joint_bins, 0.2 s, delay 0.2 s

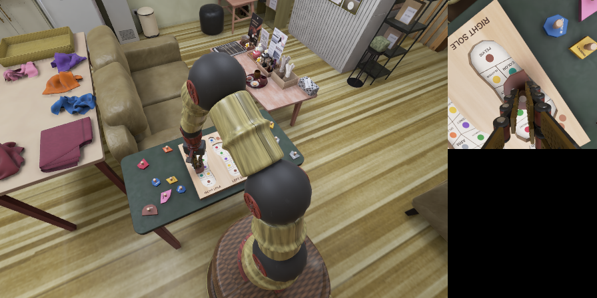R joints -1 21 35 98 1 26 38, 544 11 86, 0 1 -100, 61 79 1, 10. Torso joints 287. Base. Camera 41 156 967, 49 -28 -83, -50 -87 0

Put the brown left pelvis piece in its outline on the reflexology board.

146 121 131 137 128 123 177 1 128 128 128 128
